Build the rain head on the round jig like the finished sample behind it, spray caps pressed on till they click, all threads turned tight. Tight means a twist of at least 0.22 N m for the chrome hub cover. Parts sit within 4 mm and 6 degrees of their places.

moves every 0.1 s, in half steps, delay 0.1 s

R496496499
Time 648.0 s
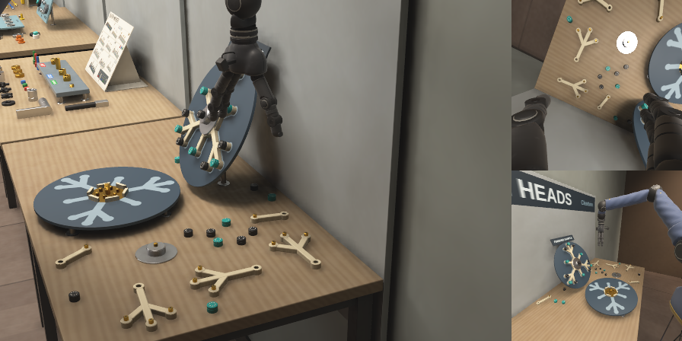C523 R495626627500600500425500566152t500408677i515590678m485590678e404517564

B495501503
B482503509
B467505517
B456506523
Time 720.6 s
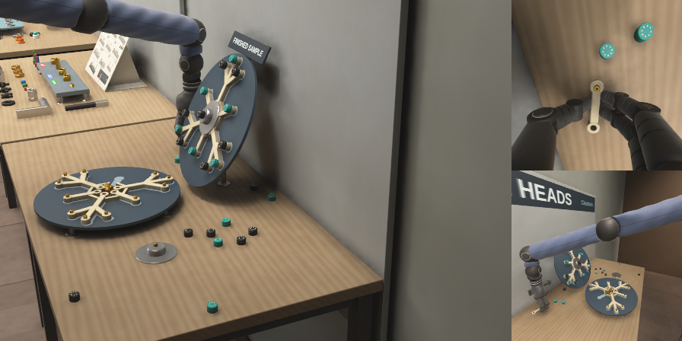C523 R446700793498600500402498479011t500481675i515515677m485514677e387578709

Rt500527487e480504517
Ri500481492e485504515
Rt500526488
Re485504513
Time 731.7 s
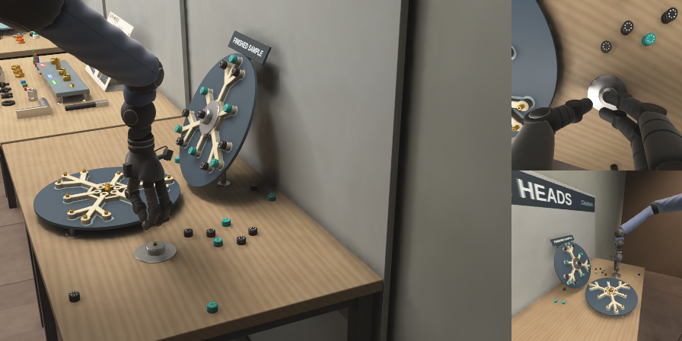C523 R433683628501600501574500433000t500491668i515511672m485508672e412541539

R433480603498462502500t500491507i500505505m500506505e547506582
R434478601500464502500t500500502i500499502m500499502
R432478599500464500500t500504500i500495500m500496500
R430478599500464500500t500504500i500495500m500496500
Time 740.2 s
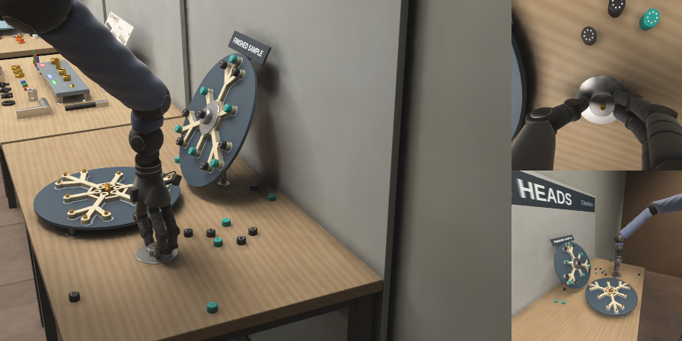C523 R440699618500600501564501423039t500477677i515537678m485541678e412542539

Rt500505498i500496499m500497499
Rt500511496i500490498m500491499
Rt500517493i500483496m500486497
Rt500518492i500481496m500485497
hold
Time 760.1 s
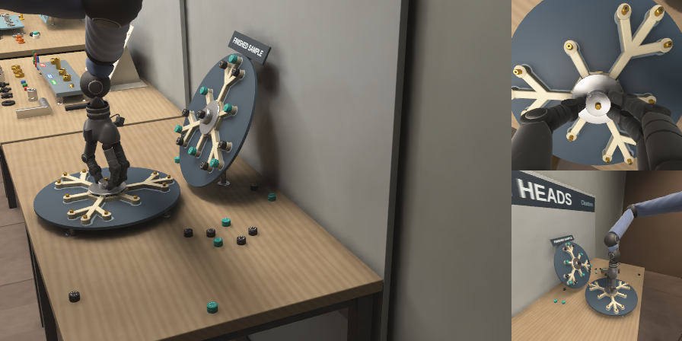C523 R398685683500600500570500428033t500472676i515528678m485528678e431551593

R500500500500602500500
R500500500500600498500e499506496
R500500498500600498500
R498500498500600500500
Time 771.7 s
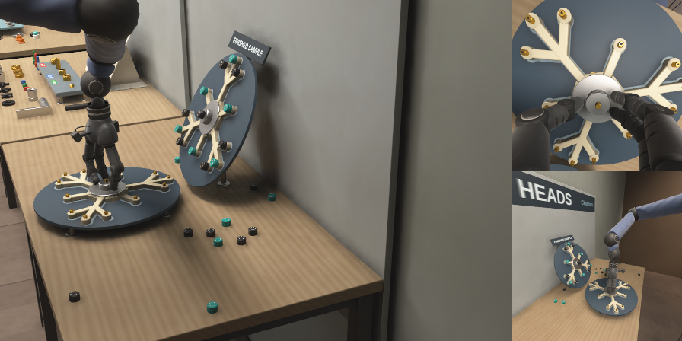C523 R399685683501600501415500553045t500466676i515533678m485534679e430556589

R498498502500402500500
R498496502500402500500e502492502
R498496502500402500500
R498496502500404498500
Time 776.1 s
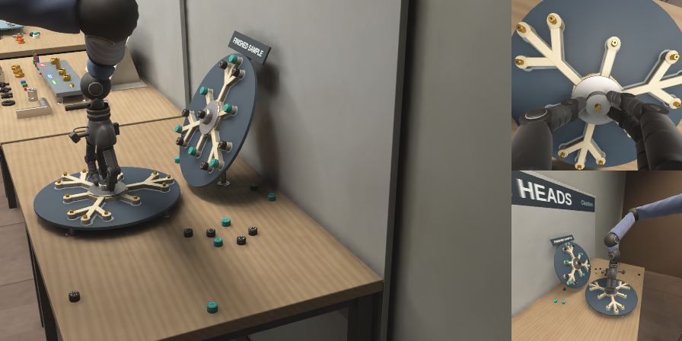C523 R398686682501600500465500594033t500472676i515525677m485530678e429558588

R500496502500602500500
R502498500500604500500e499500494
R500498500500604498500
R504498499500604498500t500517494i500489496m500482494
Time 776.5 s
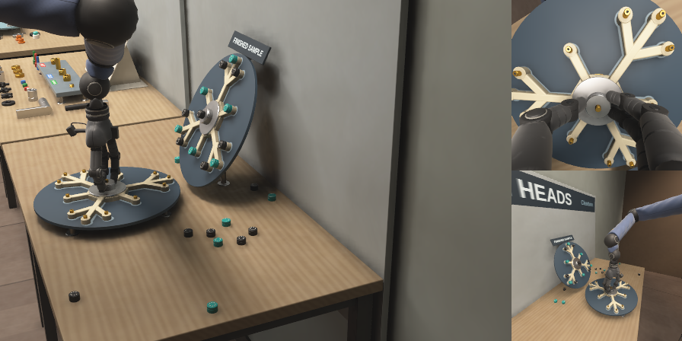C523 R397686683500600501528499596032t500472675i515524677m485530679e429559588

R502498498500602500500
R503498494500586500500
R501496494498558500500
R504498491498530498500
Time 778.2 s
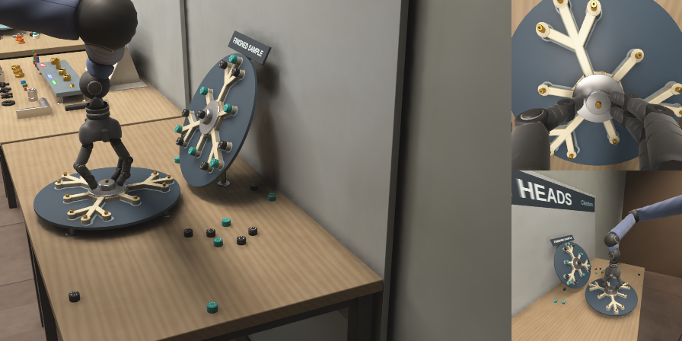C523 R398684682501600501585499552042t500468677i515532678m485532678e429559586

R539464467500498500500t500501500i500499500m500499500
R575482441500496500500t500511496i500490498m500491498
R596494427500494498500t500503500i500497500m500497500
R601498422500494498500i500496500
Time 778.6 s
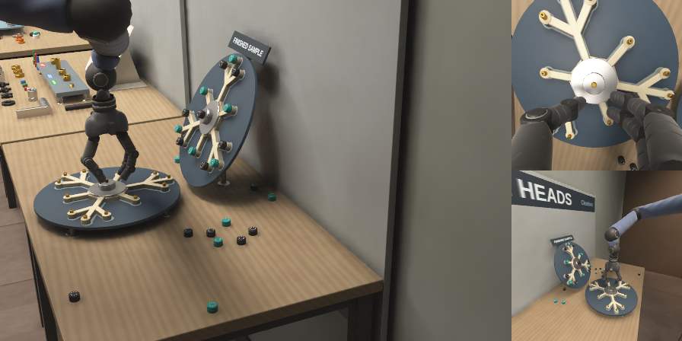C523 R412679672501600501584499554026t500476675i515527677m485524677e426553572

R601502422500494498500t500506499i500495499m500495499
R602500424500494498500t500498500i500498500m500501500
R605498431502494498500
R608498435502494498500t500495501m500503501
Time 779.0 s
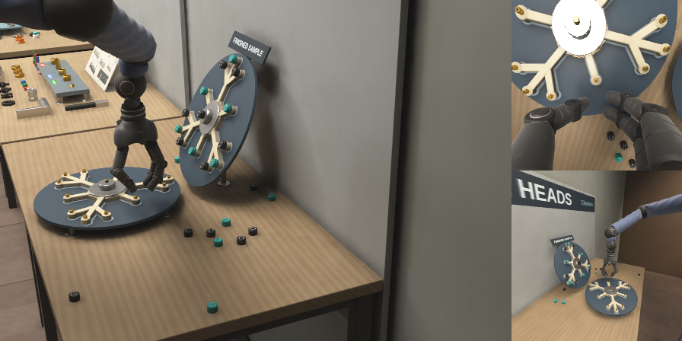C523 R434679656501600502581498558027t500475676i515525677m485524677e421548557

R613500444500496498500i500501501e491482474
R618498458501496496500
R623496473501494496500
R621496485501494496500
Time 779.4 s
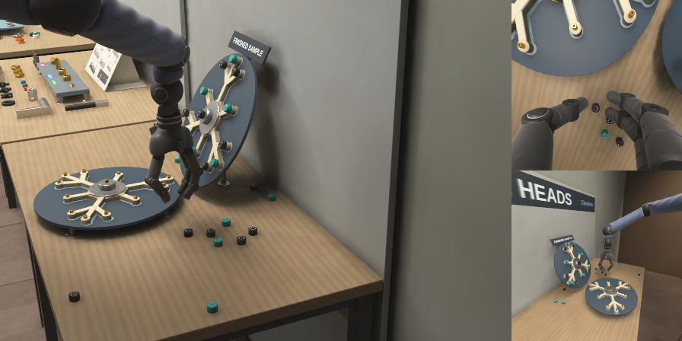C523 R460680646502600502579497561030t500473676i515526678m485525678e420546554

R610494511501494496500
R594498532501494496500
R555516541
R521536537498498498500
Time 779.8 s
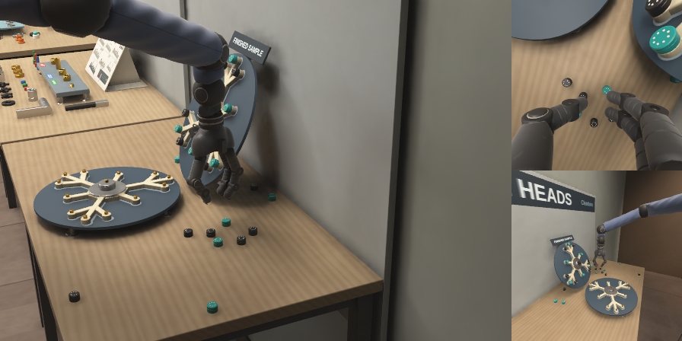C523 R479680649502600503577496564030t500473676i515526678m485525678e424549564

R500540522e511518539
R496530509
R496516501
hold
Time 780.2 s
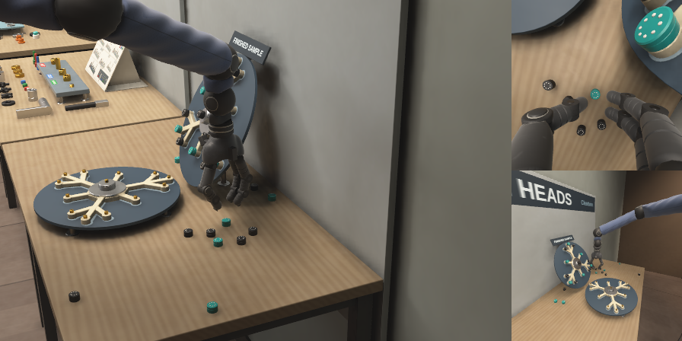C523 R480688653503600502576496565030t500473676i515526678m485525678e425552569

hold
hold
hold
R496514497
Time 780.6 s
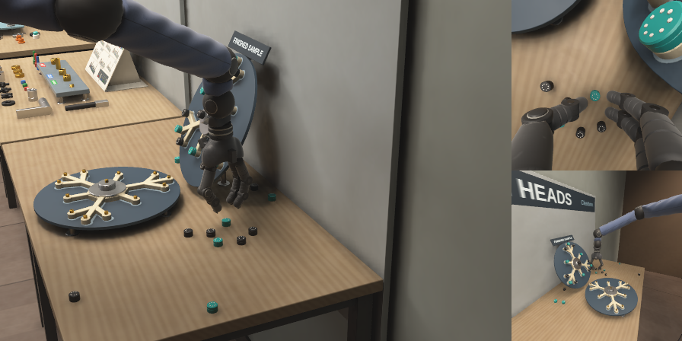C523 R480689653503600503576496565030t500473676i515526678m485525678e425552569

R495532495
R495542495
R496538497
R496532499
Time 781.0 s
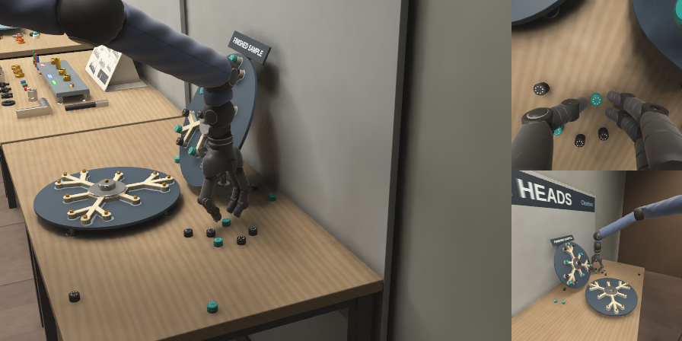C523 R480698653503600502576496565030t500473676i515526678m485525678e426555572

R498522502
R496510499
R498506500
Rt500499501
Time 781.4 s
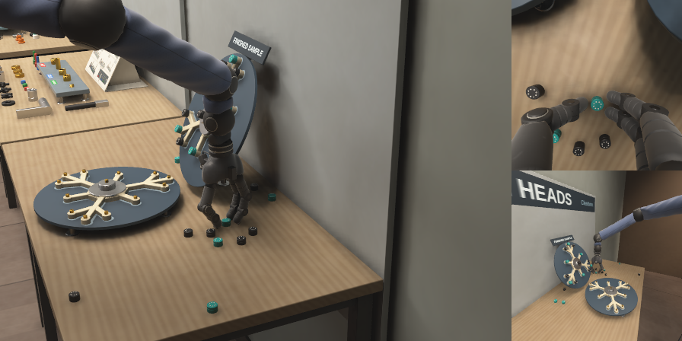C523 R480700653502600502576497565029t500474675i515526678m485525678e426557573

hold
Rt500501501i500495500m500496500
Rt500503501m500495500
Ri500494500m500495500
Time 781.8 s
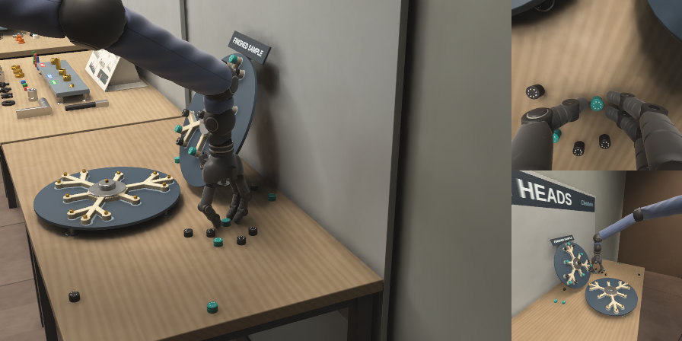C523 R480700653502600502576497565025t500474676i515522678m485522678e426557574

R498506500t500503501i500494500m500495500
Rt500504501i500494500m500495500
Rt500504500i500494500m500495500
Rt500505500i500494500m500495500
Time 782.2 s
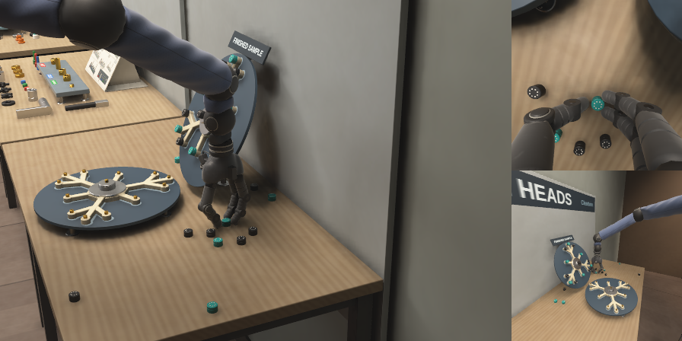C523 R480699653502600502576498565018t500476677i515516678m485517678e426557574

Rt500505500i500494500m500495500
Ri500494500m500495500
Rt500502500i500494500m500495500
Ri500498499m500499499
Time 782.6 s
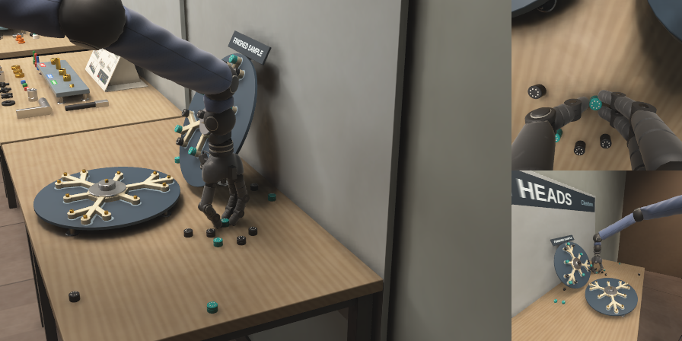C523 R480699653502600501576498565013t500476677i515510679m485512679e426557574

Rt500512496i500491496m500492497
Rt500524490i500484491m500485492
Rt500532485i500478488m500479489
hold
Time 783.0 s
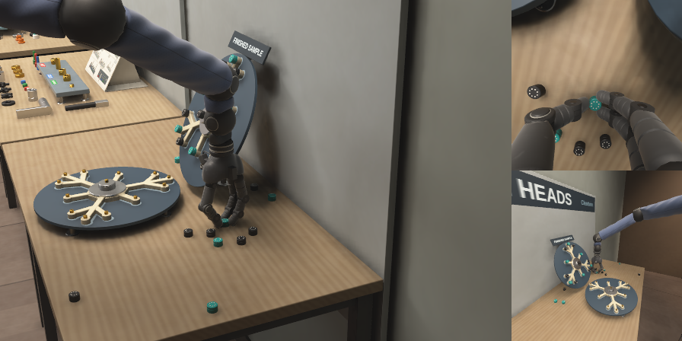C523 R480700653502600501576498565008t500478676i515507677m485510677e426557574

Rt500529487i500480490
Rm500480490
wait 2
R500502500
R500500500
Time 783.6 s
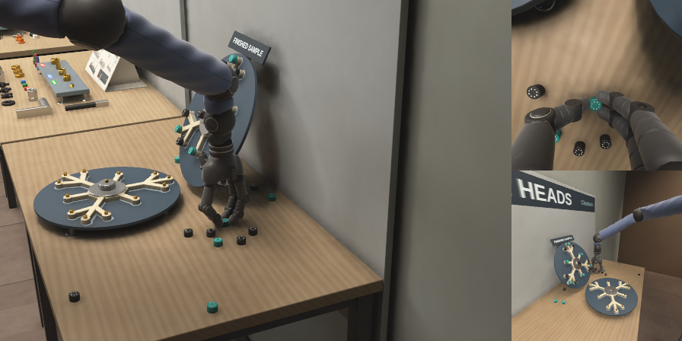C523 R480700653502600502576497565008t500478675i515507677m485510677e426557574

R498482500
R494458499
R473432491
R446418483502500498500
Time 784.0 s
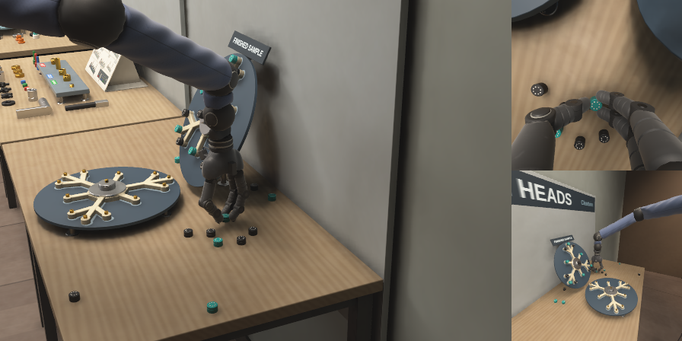C523 R478693652503600502576496565008t500479675i515508677m485511677e425554568

R418426480e482462437
R397444484e480468443
R385458502500500500500e485480460
R384464520
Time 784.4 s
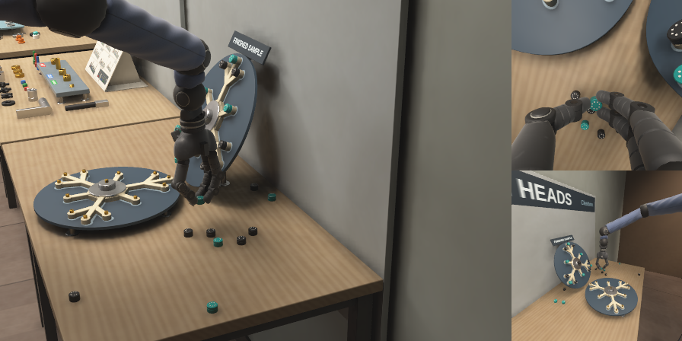C523 R458680650505600504576494564008t500479675i515508677m485511677e420546555

R389470538502500500500
R391472546
R394472553
R396474555500500500500t500527488m500478489
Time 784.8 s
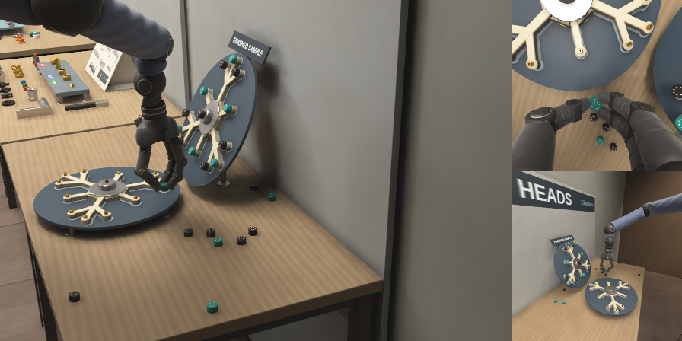C523 R434674660506600505576493564008t500479675i515508677m485511677e421547556

R409484548
R425496539e514508533
R455510524
R477516512
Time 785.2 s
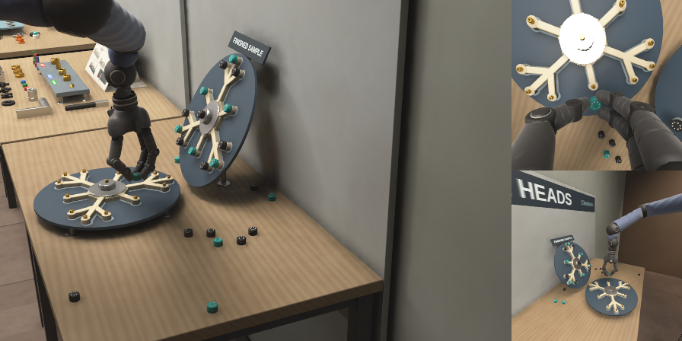C523 R421674667506600504576492564008t500479675i515508677m485511677e423549563

R489514502
R494504501502500500500
hold
hold
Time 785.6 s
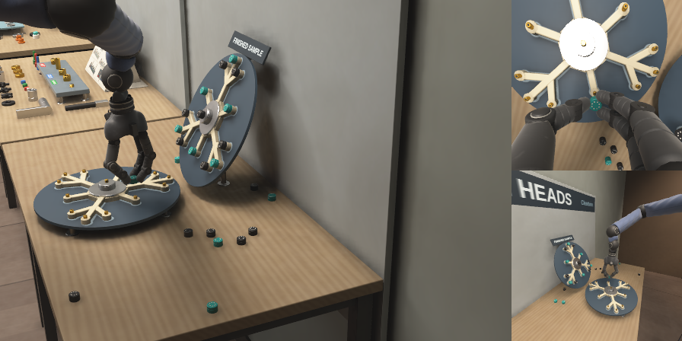C523 R420676668506600505576492564008t500479675i515508677m485511677e424550564

hold
R498498500
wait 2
R496512499
R496528501
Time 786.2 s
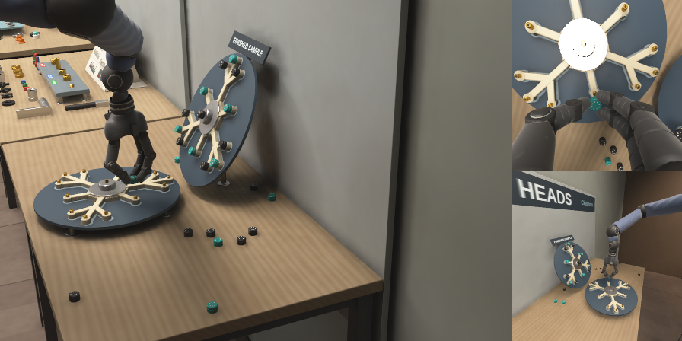C523 R420676668506600505576492564008t500479675i515508677m485511677e424550564

R498536502
R498534502
R498530500
R498526500
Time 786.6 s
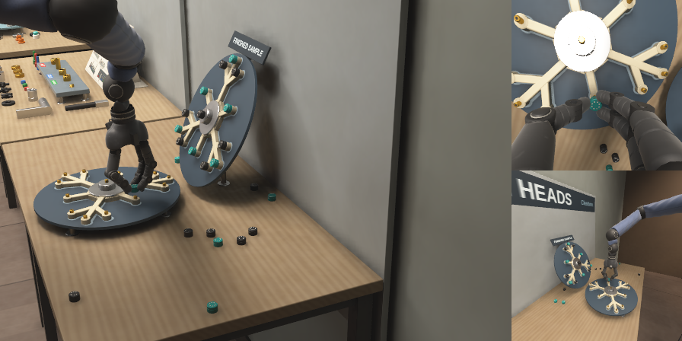C523 R420684668506600505576493564008t500479675i515508677m485511677e424553566

R496522499
R496520499
R496522499
R496532499
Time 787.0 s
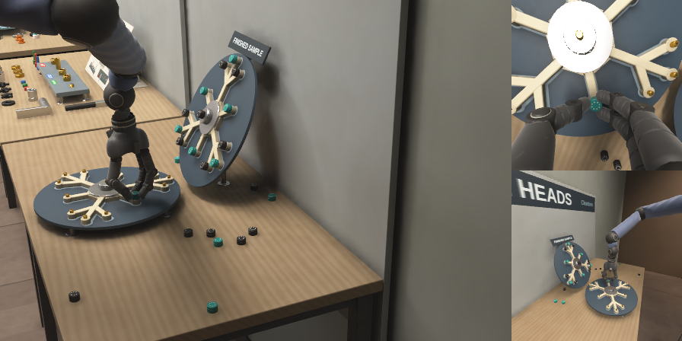C523 R420688668506600505576492564008t500479675i515507677m485510677e424554567

R496530499t500528487m500480491
hold
hold
R496510497t500514495i500491496m500489496
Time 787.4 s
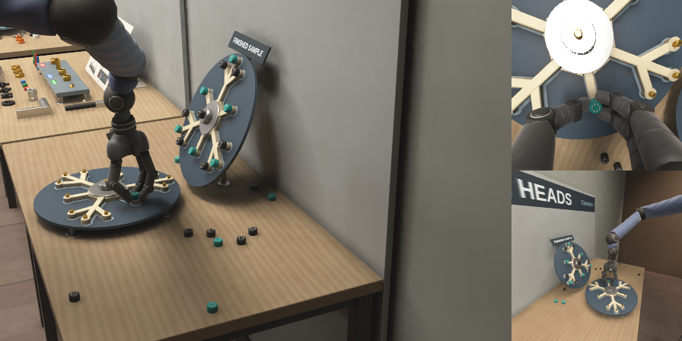C523 R420689668506600506576492564007t500479675i515506675m485511676e424555568

R496500497t500500501i500499500m500499500
R496500497t500498500i500501500m500501500
R496500497t500498500i500502500m500502500
Rt500497499i500504500m500504500
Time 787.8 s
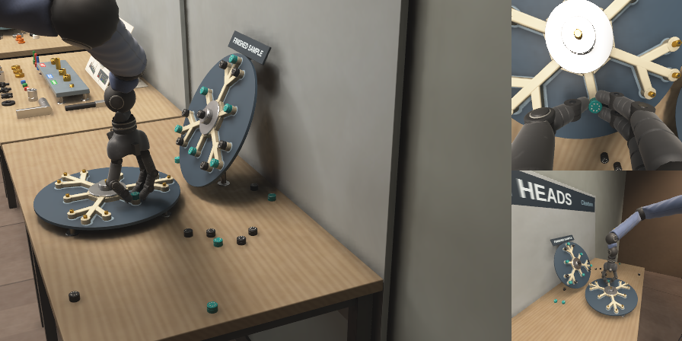C523 R420689668506600505576492564012t500476676i515507676m485513677e424555567

Rt500494500i500512501m500511500
R496494499t500492501i500519502m500513501
R496488499t500496501i500515502m500509501
R498470500t500500501i500508501
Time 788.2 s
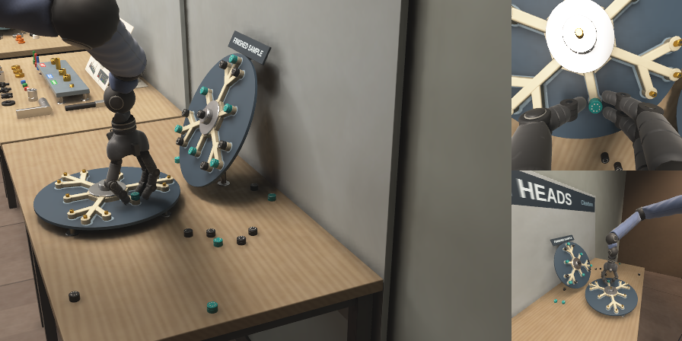C523 R420688668506600505576492564033t500469676i515525678m485525678e424555567

R507454495500502500500t500504500
R539458477500506500500
R574472455498512502500e489474463
R595490443498514502500t500501500e488476465
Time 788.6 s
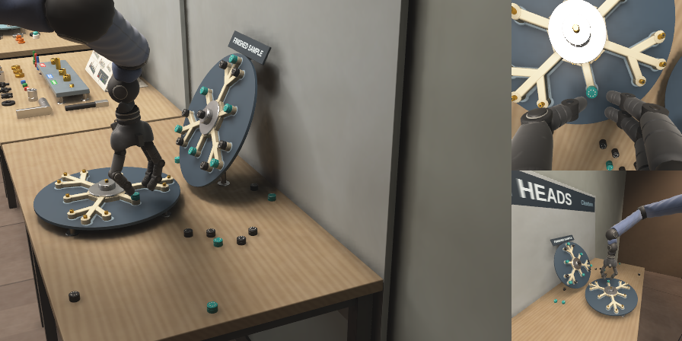C523 R428681663505600504579493561030t500472676i515525678m485525678e422550561

R606498439498516502500
R606504439500516502500
R606502437500516500500
R604502439498516500500
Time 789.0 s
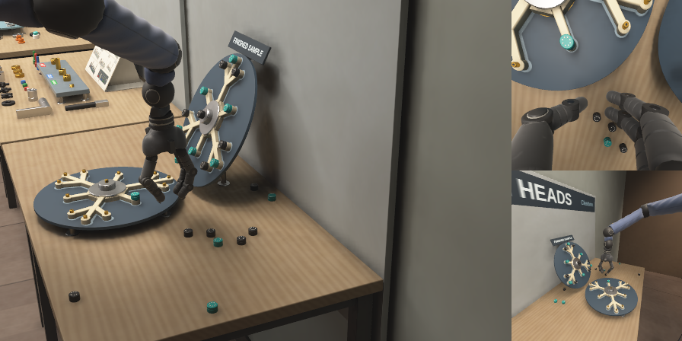C523 R451682650504600503586495551030t500473676i515525678m485525678e420547554

R597504441498516500500
R580512452498512500500
R560520465498510500500
R532526482
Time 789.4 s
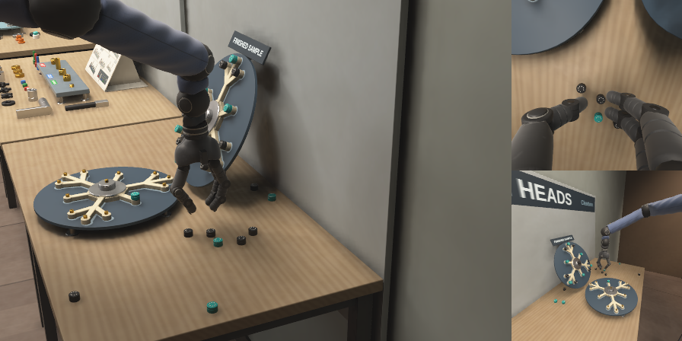C523 R469685640503600502590497543030t500473676i515525678m485525678e420548554

R514526490500502498500
R503514496
R498502500
hold
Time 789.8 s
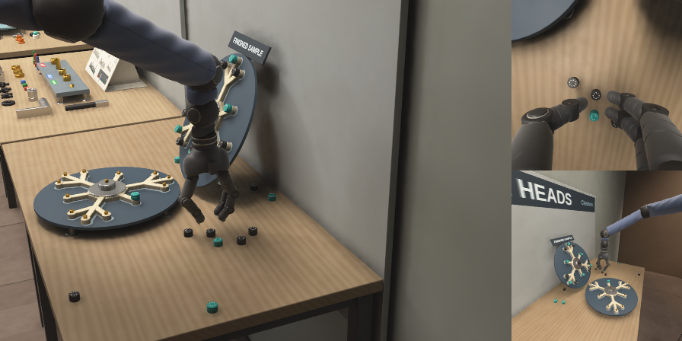C523 R471689638503600502591496542030t500473676i515525678m485525678e420549555

hold
R496498499
hold
R496500499e504498509
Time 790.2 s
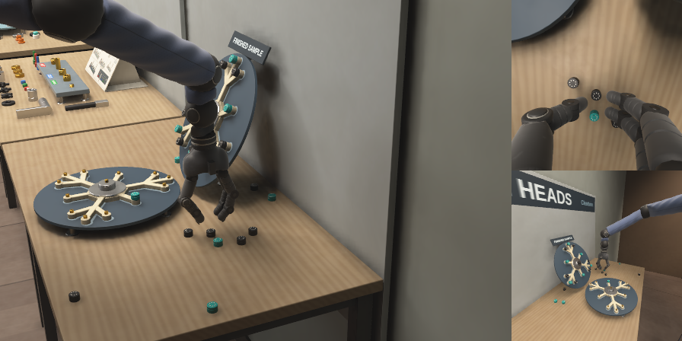C523 R471690638503600502591496542030t500473676i515525678m485525678e420549555

R496514499
R498528502
R496536501
R496536499
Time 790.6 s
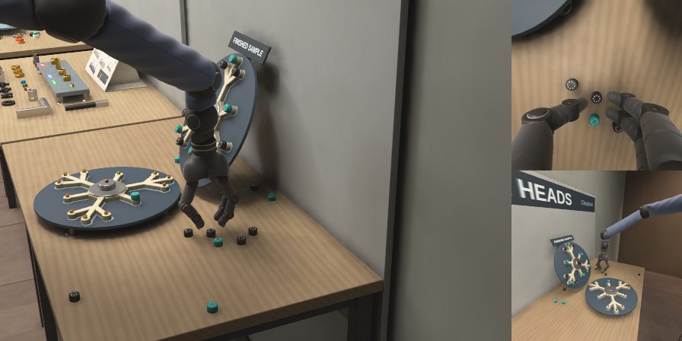C523 R471695638503600502591497542030t500473676i515525678m485525678e421550558

R498532498
R496522497
R494512499
Rt500499501
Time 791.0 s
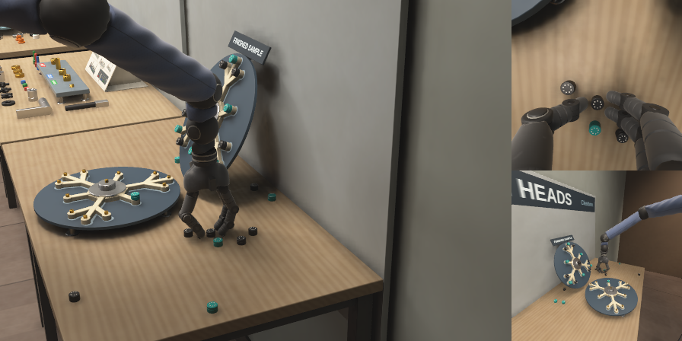C523 R471700638503600502591497542028t500475675i515525678m485525678e421552559

hold
Rt500497502
Rt500500502i500497500m500497500
Rt500502501i500496500m500496500
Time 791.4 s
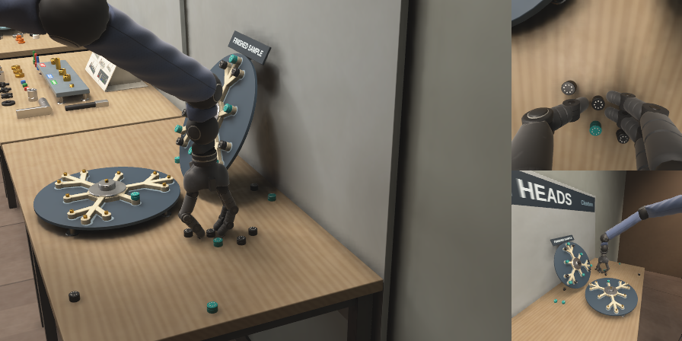C523 R471700638502600501591497542027t500475676i515525678m485525678e422552560

Ri500496500m500496500
Rt500503500i500496500m500496500
Rt500503500i500496500m500496500
Rt500503501i500496500m500496500
